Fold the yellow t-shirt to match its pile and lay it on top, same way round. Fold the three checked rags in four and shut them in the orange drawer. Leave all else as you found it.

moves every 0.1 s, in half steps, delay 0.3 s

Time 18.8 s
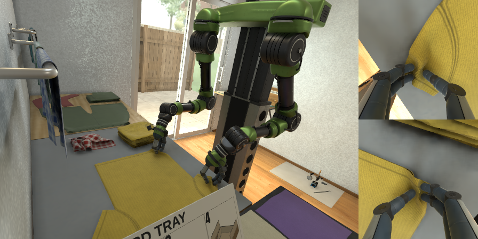C521 R483634479500600499543501590007t500487645i512512646m488511646e550577557 L549634427500600500401500485015t500516646i512485647m488485647e639567473

R499506497t500504500m500495500 L496504500t500495500i500505500m500505500
R499506497t500502500i500496500m500495500 L496504500t500495500i500505500m500505500
R499506497t500499500i500495500m500499500 L496506500t500495500i500505500m500505500
Lt500495500i500505500m500505500
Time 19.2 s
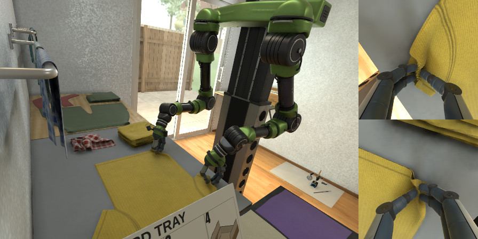C521 R483634478500600499543501590001t500490645i512509646m488508647e550577557 L548634427500600500401500485003t500511646i512490647m488490647e639567472

R498506499i500494500 Lt500499500i500506500m500505500
Ri500494500 Li500507499m500506499
R498504499i500494500 L500506500t500492496i500507497m500506497
Rt500507497i500495497m500494497 Lt500479489i500515492m500514492
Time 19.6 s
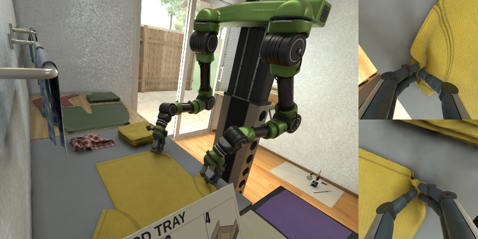C521 R483634478500600499543501590001t500489646i512507647m488507647e549578557 L547634427500600500401500485000t500508646i512493647m488494647e639567471

Rt500520490i500487492m500484492 Lt500469481i500523486m500522487
Rt500530482i500479487m500476487 L500504500t500467478i500525484m500524485
Rt500532480i500476486m500474486 Li500525485m500524486
Rm500475486
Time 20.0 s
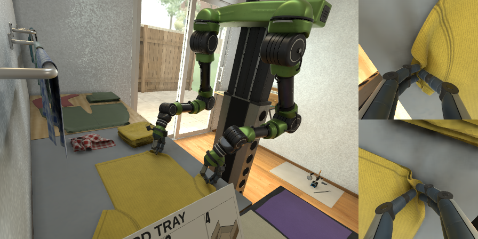C521 R482634478500600499543501590000t500488646i512504647m488507647e549578557 L547634427500600500401500485000t500508646i512495647m488496646e639568471

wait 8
R499500502504500498500 L500488500502500497500
R499496502505500496500 L498474499503500495500
R498492499506500494500 L493460496504498493500
R497488498505502492500 L490454494504498493500
